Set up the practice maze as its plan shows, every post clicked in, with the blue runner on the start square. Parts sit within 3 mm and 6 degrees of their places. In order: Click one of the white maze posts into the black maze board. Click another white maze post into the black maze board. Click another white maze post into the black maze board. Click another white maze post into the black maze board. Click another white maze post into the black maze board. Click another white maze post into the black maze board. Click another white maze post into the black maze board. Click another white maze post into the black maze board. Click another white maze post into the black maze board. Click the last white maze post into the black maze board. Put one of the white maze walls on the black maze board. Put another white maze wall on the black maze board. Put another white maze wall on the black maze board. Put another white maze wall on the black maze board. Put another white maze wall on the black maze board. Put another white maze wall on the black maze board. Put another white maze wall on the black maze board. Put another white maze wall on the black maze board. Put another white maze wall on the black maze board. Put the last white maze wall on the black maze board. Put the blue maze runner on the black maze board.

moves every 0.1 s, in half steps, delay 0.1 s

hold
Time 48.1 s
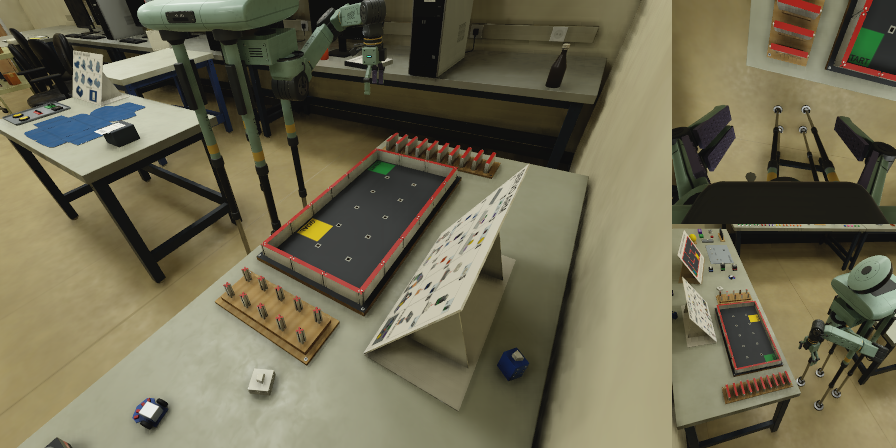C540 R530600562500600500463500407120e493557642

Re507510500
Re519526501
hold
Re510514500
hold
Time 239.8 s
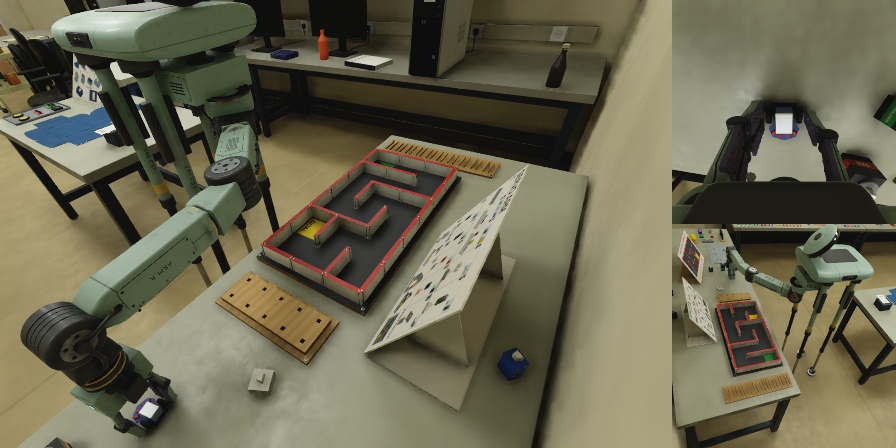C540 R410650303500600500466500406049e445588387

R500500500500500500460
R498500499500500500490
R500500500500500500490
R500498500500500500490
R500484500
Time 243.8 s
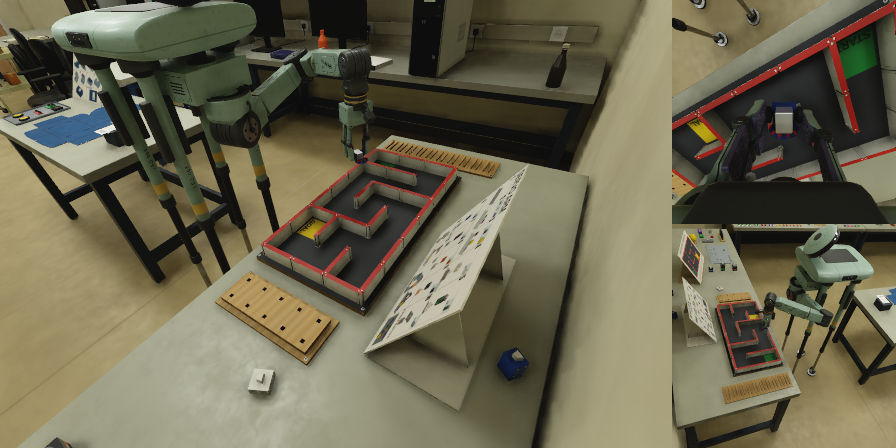C540 R513618477499600499586501551044e466573551

R571502620501450498500e453482517
R570508619501452498500e472504513
R561534603503460499500e485518512
R541570568501476498500e495536511
R523580537e496534509
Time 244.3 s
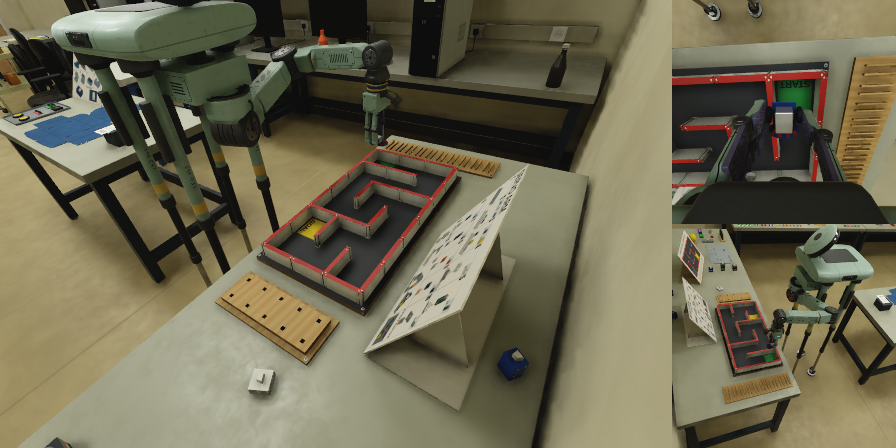C540 R530622506499600500559501581044e456571555

R508562513501496498500e498528506
R502538501
R501516498
R500504500
hold
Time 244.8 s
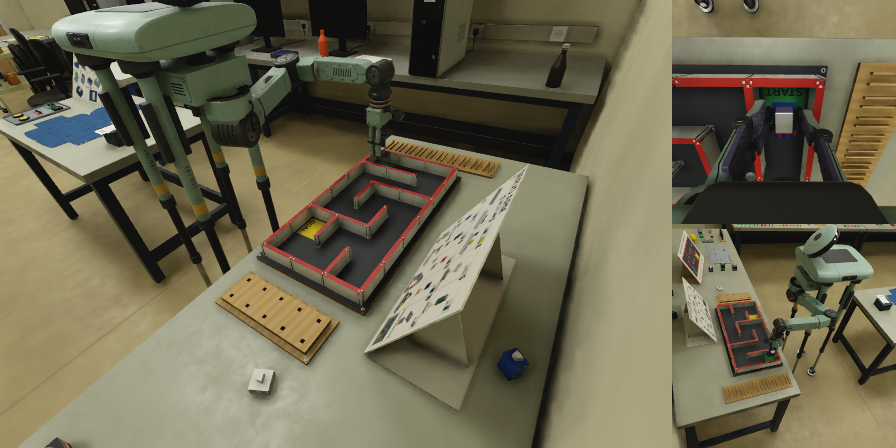C540 R531634509500600500557500582044e455578557

hold
R500502500
R500510500
R500520500
R500530500
R498538499
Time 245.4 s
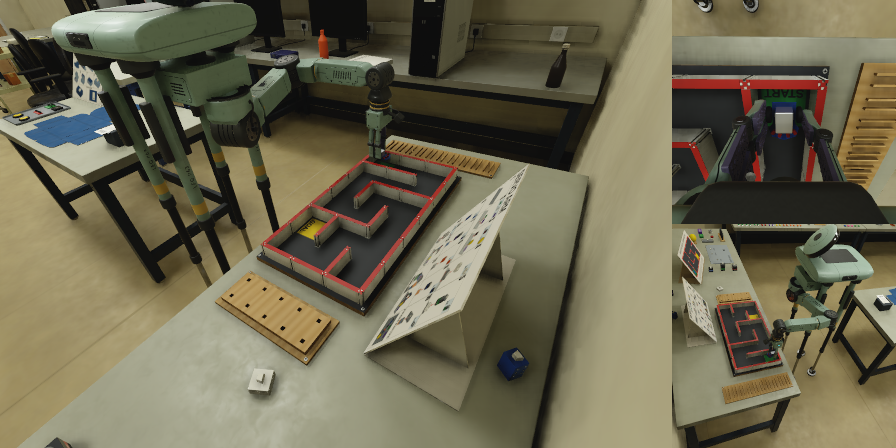C540 R532637509500600500557500582044e455579557

R498540499
R500538500
R500532500
R500524500
hold
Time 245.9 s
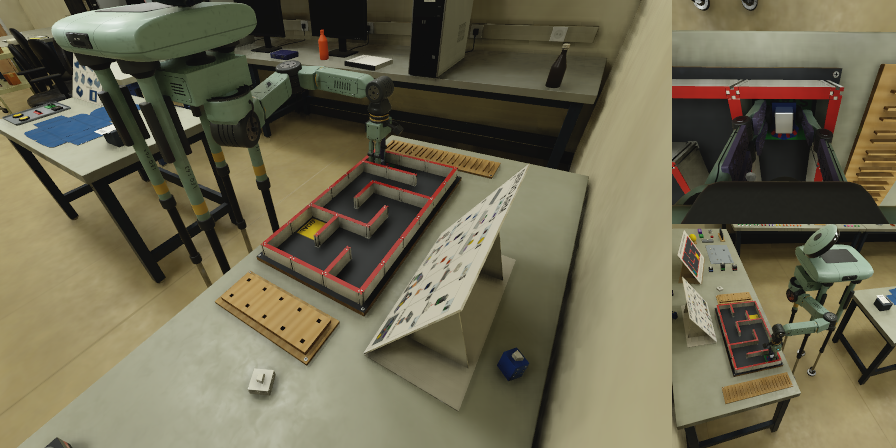C540 R531646509500600500557500582044e455583558

hold
R500502500500500500510
R500502500500500500508
hold
hold
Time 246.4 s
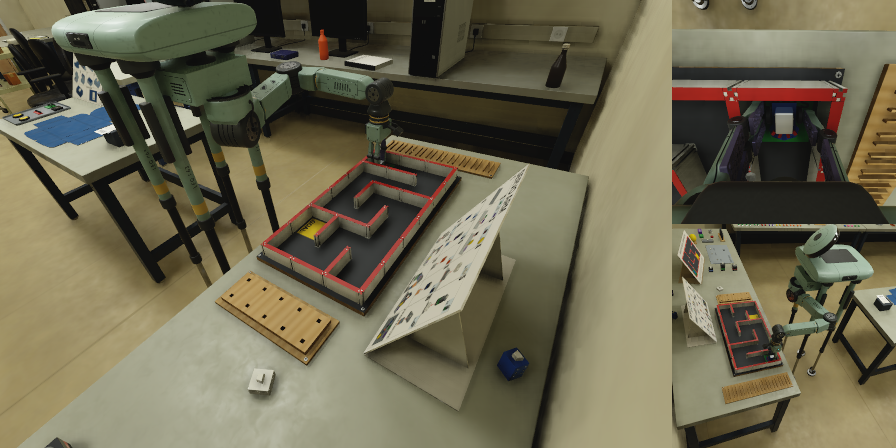C540 R531647509500600500557500582052e455584558

R500498500
R500488500
R500470500
R502442501
R502416501500500500540
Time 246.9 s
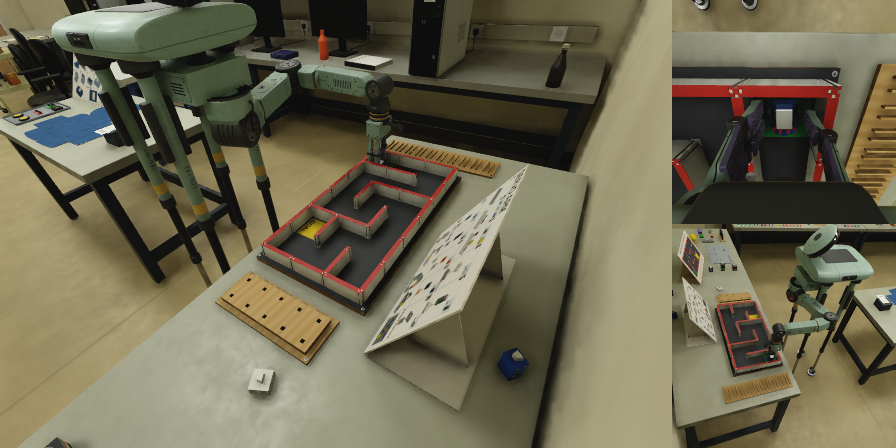C540 R531643509500600500557500582052e455583558

R500398500500500500540
R498388499500500500540
R500390500500500500540
R500402500500502500540
R500434500501500503540
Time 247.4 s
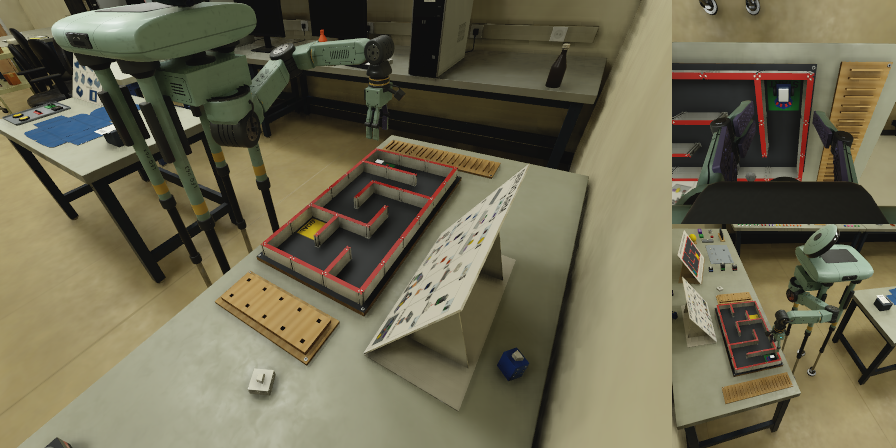C540 R531615509501600500557500582079e454570555

R500458500501500503537
R500482500
hold
hold
hold
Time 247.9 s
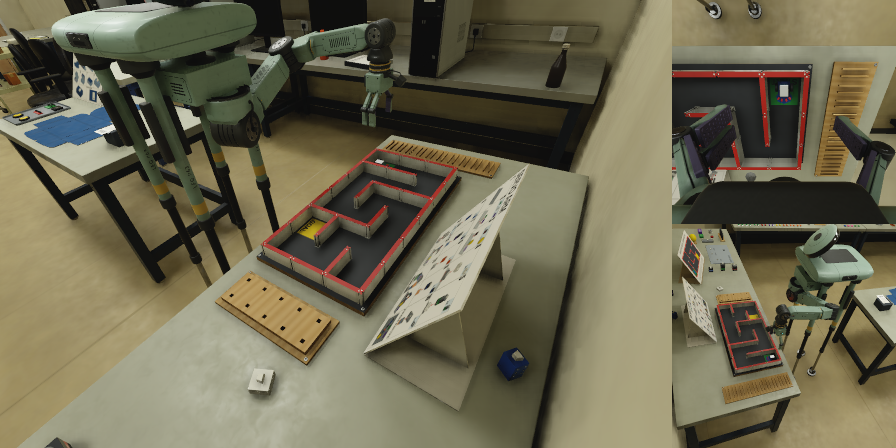C540 R531608509500600500557500582120e455565553

R500500500
hold
hold
hold
hold
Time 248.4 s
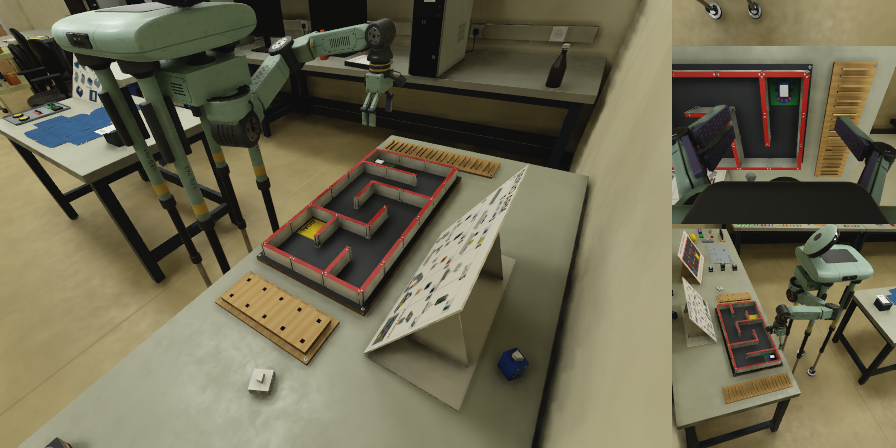C540 R531608509500600500557500582120e455565553

hold
hold
hold
hold
hold
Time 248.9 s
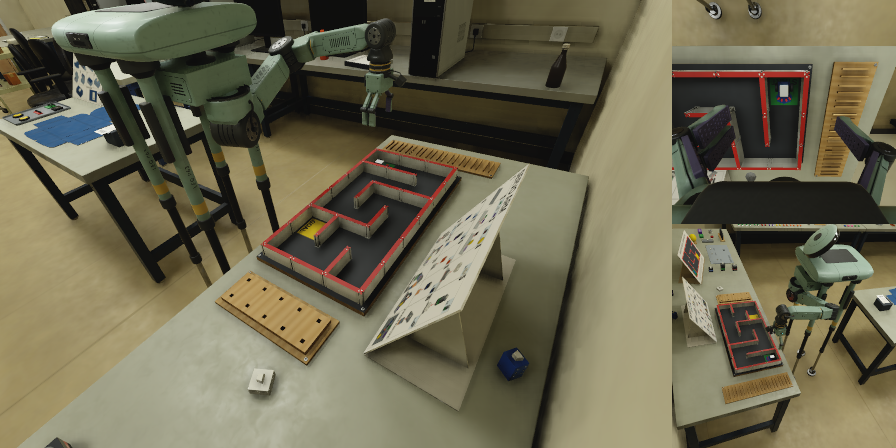C540 R531608509500600500557500582120e455565553

done
